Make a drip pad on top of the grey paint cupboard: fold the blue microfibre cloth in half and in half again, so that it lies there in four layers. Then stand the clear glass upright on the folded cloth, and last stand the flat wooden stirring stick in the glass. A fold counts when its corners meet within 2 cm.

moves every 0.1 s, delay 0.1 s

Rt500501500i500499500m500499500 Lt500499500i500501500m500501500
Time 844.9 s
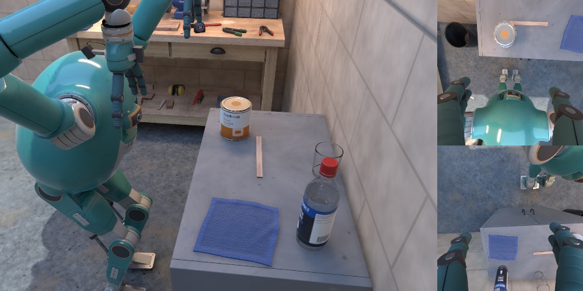C535 R451593420500600500510500600126t500425646i512574647m488574647e388566395 L481574505501600501491501400126t500575645i512426647m488426647e461553566

R502502499t500509500i500491500m500491500 L501501498t500491500i500509500m500509500
R504504499t500512500i500488500m500488500e506503495 L502503495t500488500i500512500m500512500
R505504499t500511500i500489500m500489500e506504494 L502504495t500489500i500511500m500511500
R503502499t500508499i500490499m500490499 Lt500492500i500511500m500511500
Rt500506500i500489500m500489500 Lt500493500i500511500m500511500
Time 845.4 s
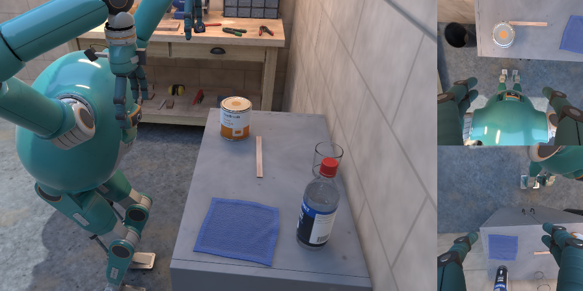C535 R453594419500600500510500600106t500438646i512561647m488561647e390567393 L482575503501600501491501400107t500563646i512439647m488439647e461553565

Rt500506500i500489500m500489500 Lt500494500i500511500m500511500
Rt500506500i500488500m500488500 Lt500494500i500511500m500511500
Rt500507500i500489500m500489500 Lt500494500i500511500m500511500
Rt500508500i500489500m500489500 Lt500493500i500511500m500511500
R500500498t500508500i500488500m500488500 Lt500492500i500511500m500511500
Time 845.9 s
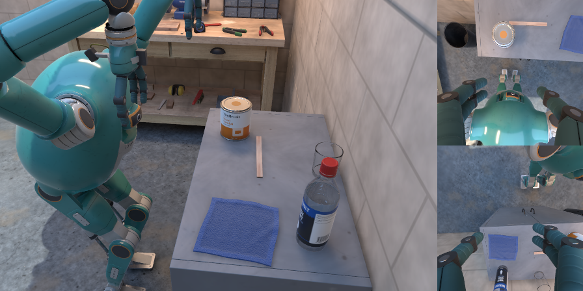C535 R453594419500600500510500600080t500447646i512544647m488544647e390567393 L482575503501600501491501400081t500553646i512455647m488455647e461553565

R502501494501499499500t500509500i500488500m500488500 Lt500491500i500512500m500512500
R504503489503497498500t500509500i500488500m500488500e499508492 Lt500491500i500512500m500512500
R505505484504496497500t500509500i500488500m500488500e498510490 L500500499t500491500i500512500m500512500
R507506480505495496500t500511500i500494500m500494500e498514487 Lt500490500i500506500m500506500
R510509477506494496500t500512500i500494500m500494500e500517484 Lt500489500i500506500m500506500
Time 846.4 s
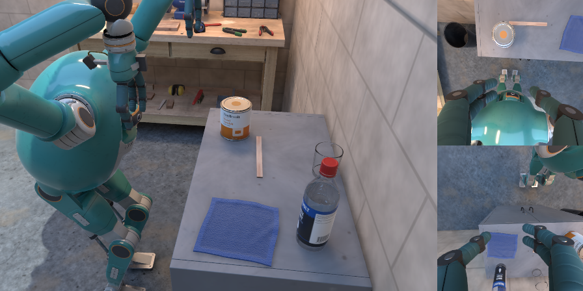C535 R454596414503600505505495600050t500460646i512527647m488527647e390570390 L482575503501600501491501400051t500540646i512472647m488472647e461553565

R512512475506492496500t500512500i500497500m500497500e503520482 Lt500488500
R515516473506491495500t500503499i500496499m500496499e505522481 Lt500497499i500503499m500503499
R517520473506489495500t500514495i500488496m500488496 Lt500485495i500513496m500513496
R520524474505487495500t500503500i500499500m500499500 Lt500495500i500501500m500501500
R524528477504485495500t500513497i500492498m500492498e516526482 Lt500486497i500509498m500509498
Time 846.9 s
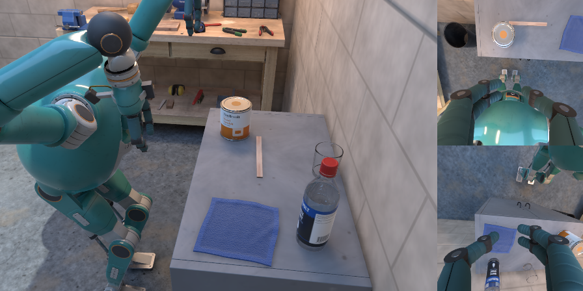C535 R462604400510598519487483598025t500476644i512518645m488518645e392581380 L482575503501600501491501400026t500524644i512482645m488482645e461553565

R527530480503484496500t500498502i500506502m500506502e521527483 Lt500502502i500495502m500495502
R529533485502482496500e525526486
R532535490501481496500e528524489
R534534496500479497500e531522492
R534533501498478497500e534517496
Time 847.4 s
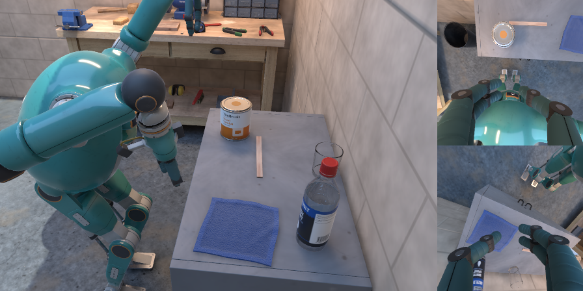C535 R478621392509596527454480587029t500476645i512522647m488522647e404595372 L482575503501600501491501400029t500524645i512478647m488478647e461553565

R534532505496478497500e534513499
R534528509494477497500e536508503
R532525511493477498500e533506505
R529522512493478498500e532503507
R527519511492479499500e530500509
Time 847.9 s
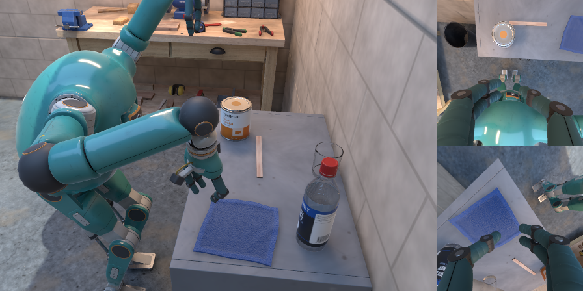C535 R498637397502598520419490558030t500476645i512523647m488523647e426602373 L482575503501600501491501400030t500524646i512478647m488478647e461553565

R524514510491481499500e528495511
R521510510491482499500e524494511
R518507509492484499500e519494510
R515505506493487499500e515494509
R512503504494490499500e512494508
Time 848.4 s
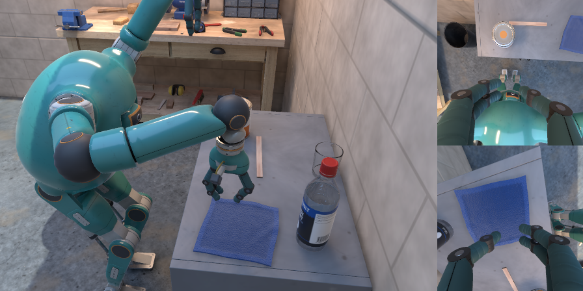C535 R508642401499600506405497532030t500476645i512523647m488523647e437600378 L482575503501600501491501400030t500524646i512478647m488478647e461553565

R509502503495492499500e508495506
R506501502497495499500
R502500501499498500500
hold
hold
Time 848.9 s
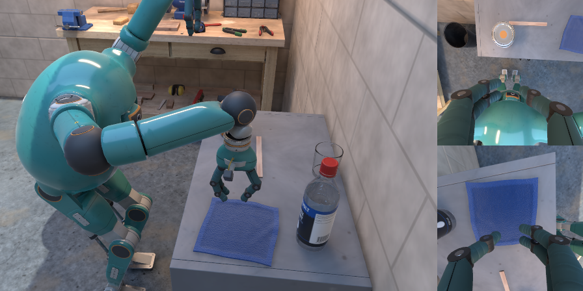C535 R512643402500600500403500523030t500476645i512523647m488523647e441598381 L482575503501600501491501400030t500524646i512478647m488478647e461553565

R500502501
R501512504
R501523506
R502532507
R502535507499500499500
R501533506
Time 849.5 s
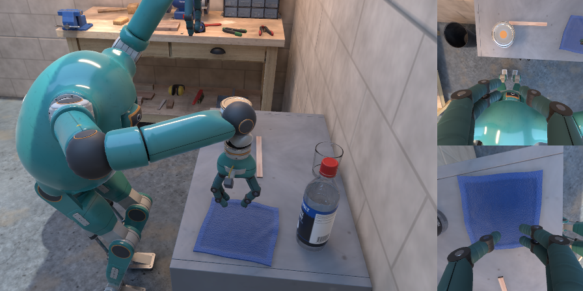C535 R512654404500600500403500523030t500476645i512523647m488523647e442602380 L482575503501600501491501400030t500524646i512478647m488478647e461553565

R500527503
R500521501
R500514500
R500509500
R500506500
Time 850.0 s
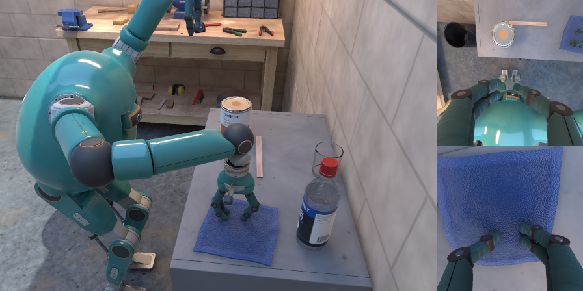C535 R513665406501600499403501523030t500476645i512523647m488523647e443604379 L482575503501600501491501400030t500524646i512478647m488478647e461553565

hold
hold
R499505502500498500500
R496503507500494500500
R493502513500490501500m500502501
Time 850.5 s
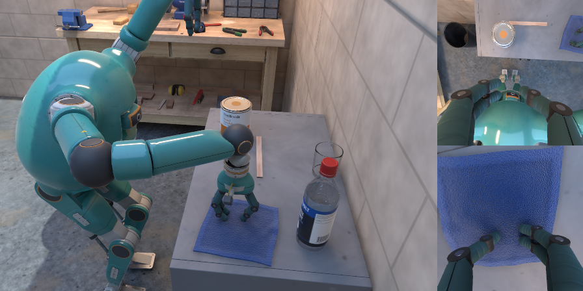C535 R512665406501600500402501521029t500476645i512522646m488521646e442604379 L481575503501600501491501400030t500524646i512478647m488478647e461553565

R491502517500486501500i500502501
R490502519501485500500i500503501m500503501
R489502518501485500500m500503501
R489501518500485501500m500504501
R491502517500486501500i500503501
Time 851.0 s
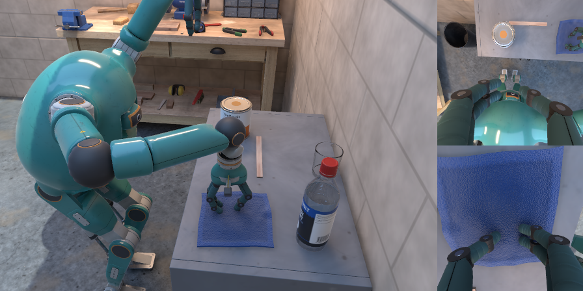C535 R508665414500600500400500498029t500476645i512522646m488522646e442604379 L482575503501600501491501400030t500524646i512478647m488478647e461553565

R493502515501488501500
R494502510501491501500m500503501
R495502506500494500500
hold
R499502501
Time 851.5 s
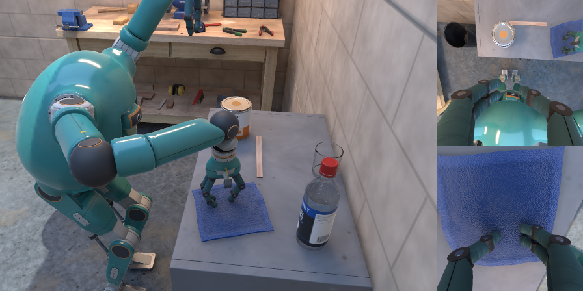C535 R504665421500600500402500479031t500476645i512523647m488524647e442604379 L482575503501600501491501400030t500524646i512478647m488478647e461553565

hold
hold
R500490500m500501501 L503509491499493500500
R501478498t500500501 L507519481498486501500
R506468487i500500501 L510529471497479501500
R510466474t500501500i500499500m500498500 L512536464496473501500
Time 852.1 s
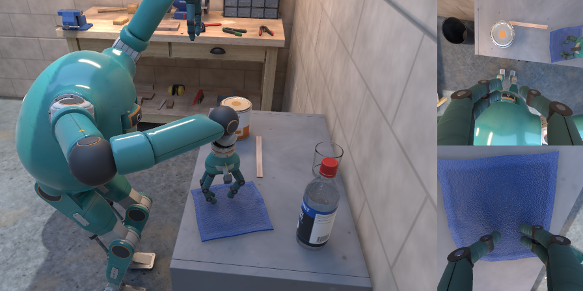C535 R504659420500600500402500479032t500476646i512525647m488525647e442602379 L484580498500600499504499400030t500524646i512478647m488478647e463555562

R513475466t500500499i500498499m500498499 L513540460496470502500e514513480
R514486464 L514540460496469503500e516516478
R513492466 L515541459496469503500e517520476
R511494471 L514541459496469503500e514520474
R508496480 L513541460496469504500
